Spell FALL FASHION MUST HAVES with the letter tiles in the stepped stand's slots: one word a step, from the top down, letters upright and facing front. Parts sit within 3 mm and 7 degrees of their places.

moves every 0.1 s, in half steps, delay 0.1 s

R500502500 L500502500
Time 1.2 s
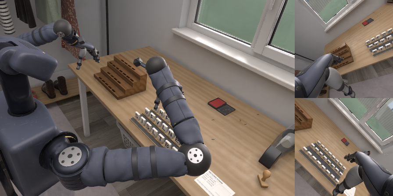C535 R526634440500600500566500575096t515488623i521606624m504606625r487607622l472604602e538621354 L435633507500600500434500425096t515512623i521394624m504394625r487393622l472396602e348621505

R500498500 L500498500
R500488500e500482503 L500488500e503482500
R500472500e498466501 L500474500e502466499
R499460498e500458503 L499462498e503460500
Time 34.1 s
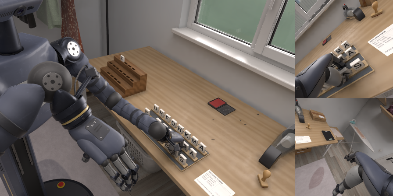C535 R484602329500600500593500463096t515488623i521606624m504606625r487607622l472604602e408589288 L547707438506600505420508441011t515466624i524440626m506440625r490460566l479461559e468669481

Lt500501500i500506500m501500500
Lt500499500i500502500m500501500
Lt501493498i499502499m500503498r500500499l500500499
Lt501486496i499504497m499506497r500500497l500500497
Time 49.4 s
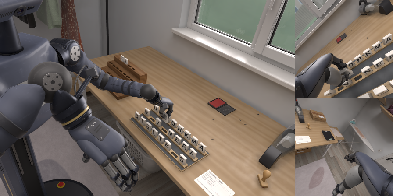C535 R484602329500600500593500463096t515488623i521606624m504606625r487607622l472604602e408589288 L535688484507600505420509441007t515465624i524443625m506442625r490460557l479459552e451664516

L474464592e456458566
L471472598e446460561
L469474599r500498499
L469476596501500502500
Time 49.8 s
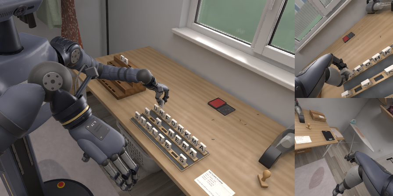C535 R484602329500600500593500463096t515488623i521606624m504606625r487607622l472604602e408589288 L530680504507600505420508441007t515465624i524443625m506442625r490459557l478459551e442656529

L471476598503500503500
L471476598504498505500
L471476598504498505500
L471478598505500506500
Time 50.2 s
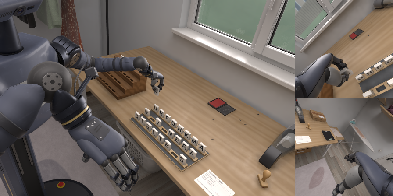C535 R484602329500600500593500463096t515488623i521606624m504606625r487607622l472604602e408589288 L523674525504600507420507441007t515465624i524443625m506442625r490457556l478459551e430651536

L471478598505500506500
L471476598505498506500
L468478597505498506500e472484513
L461482595505500506500e470484511
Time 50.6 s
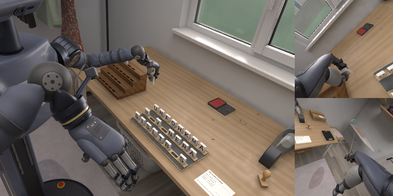C535 R484602329500600500593500463096t515488623i521606624m504606625r487607622l472604602e408589288 L517669547500600510420506440007t515465624i524443625m506442625r490457556l478459551e422649538

L455486595505500506500e469488507
L450490591507500505500e468492502
L446494589507500505500e467492501
L442498587505500506500e467492501
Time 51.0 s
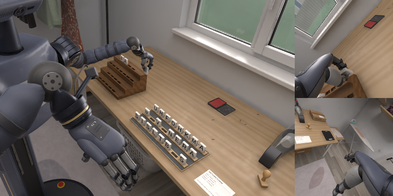C535 R484602329500600500593500463096t515488623i521606624m504606625r487607622l472604602e408589288 L507666568496599513419504441007t515465624i524443625m506442625r490457556l478459551e415647539

L441500586504500505500e470492501
L438502586504498505500e470492501
L437502584e473490501
L437502584504500502500
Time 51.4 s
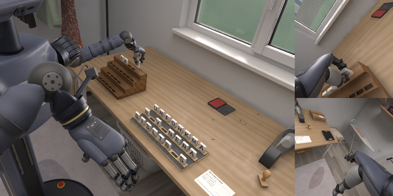C535 R484602329500600500593500463096t515488623i521606624m504606625r487607622l472604602e408589288 L494665587492598515420503441007t515465624i524443625m506442625r490457556l478459551e408645539

L442504575503500503500
L453508563
L467514545
L480522526
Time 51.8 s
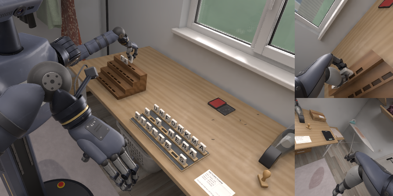C535 R484602329500600500593500463096t515488623i521606624m504606625r487607622l472604602e408589288 L483666602491598516420502441007t515465624i524443625m506442625r490457556l478459551e404644539

L490522513
L497518503
L500512500
L500506500502500499500
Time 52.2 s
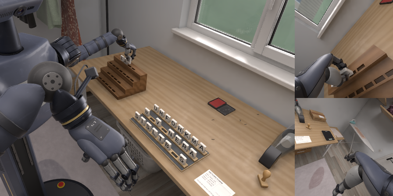C535 R484602329500600500593500463096t515488623i521606624m504606625r487607622l472604602e408589288 L481670604491598516420502441007t515465624i524443625m506442625r490457556l478459551e403645538

hold
hold
hold
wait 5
L504514502501498502500t502486496m500507497
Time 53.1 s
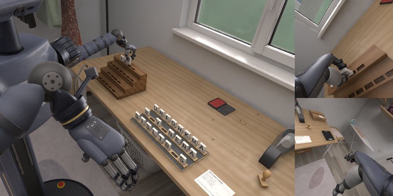C535 R484602329500600500593500463096t515488623i521606624m504606625r487607622l472604602e408589288 L481670604491598517420503441007t515465624i524443625m506442625r490457556l478459551e403645538

L508524504504498502500
L508524504504498502500
L504518505
L501514502
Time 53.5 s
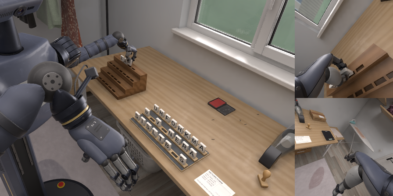C535 R484602329500600500593500463096t515488623i521606624m504606625r487607622l472604602e408589288 L482674605490598519420503440007t515465624i524443625m507442625r490457556l478459551e403646538

L501512502
L503510500
L502508499
L500510500496500498500
